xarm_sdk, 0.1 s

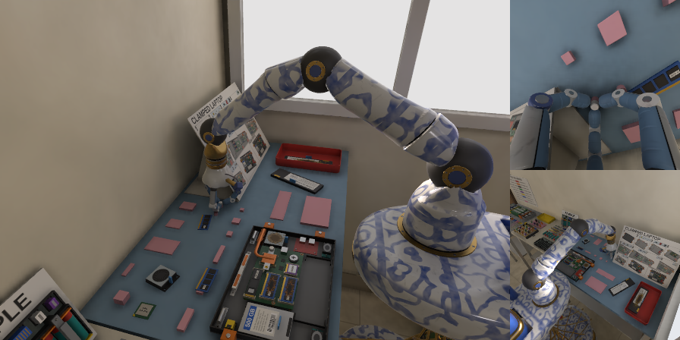R 621 -115 807, 0 -6 -100, 87 50 -3, 15, tips 0 -16 132, 14 7 132, -14 7 133. Base. Camera 303 649 1401, 23 -84 -50, -97 -26 0
arm.set_servo_cartesian([620.7, -114.9, 807.0, -178.4, 2.9, 120.0])
arm.set_gripper_position(92)
arm.move_thumb(0.0, -16.3, 132.5)
arm.move_index(13.5, 7.1, 131.8)
arm.move_middle(-13.5, 7.3, 133.0)
base.move(0.0, 0.0, 0.0)

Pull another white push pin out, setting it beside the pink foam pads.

arm.set_servo_cartesian([620.7, -114.9, 807.1, -178.4, 2.9, 120.0])
arm.set_gripper_position(116)
arm.move_thumb(0.0, -17.8, 132.4)
arm.move_index(15.6, 9.1, 132.8)
arm.move_middle(-15.4, 8.4, 133.0)
base.move(-0.1, -0.2, 0.0)
